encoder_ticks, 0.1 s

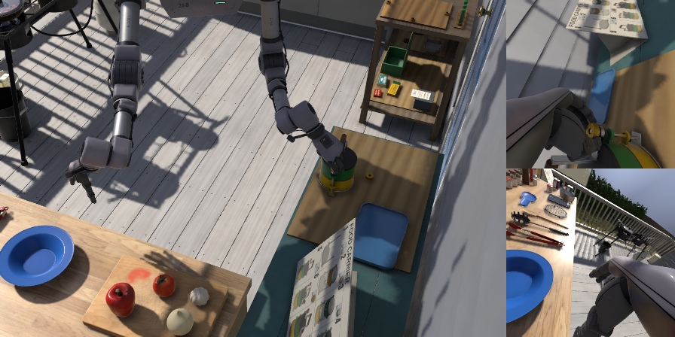R joints 53 6 33 -20 -109 142, 576 -420 261, 13 -3 -99, -84 -53 -9, 96, tips 15 -12 123, 26 105 124, 5 106 125, -16 106 122, -40 102 103. L joints 3 3 86 -35 -60 24, 479 395 152, -10 40 -91, -93 -36 -6, 20, tips 16 -31 124, 22 -67 125, 5 -66 125, -12 -41 58, -27 -38 54. Torso joints 708. Base. Camera 1771 -82 1500, -70 11 -71, 14 99 1
2649,2117,2426,1822,812,3660,96,15,-12,123,26,105,124,5,106,125,-16,106,122,-40,102,103,2078,2081,3026,1649,1368,2323,20,16,-31,124,22,-67,125,5,-66,125,-12,-41,58,-27,-38,54,708,0,0,2048

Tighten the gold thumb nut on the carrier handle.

2648,2117,2429,1822,812,3660,96,15,-12,123,26,105,124,5,106,125,-16,106,122,-40,102,103,2001,2157,3131,1911,1490,2012,5,16,-40,121,22,-62,124,5,-61,123,-12,-41,57,-27,-39,52,708,0,0,2048
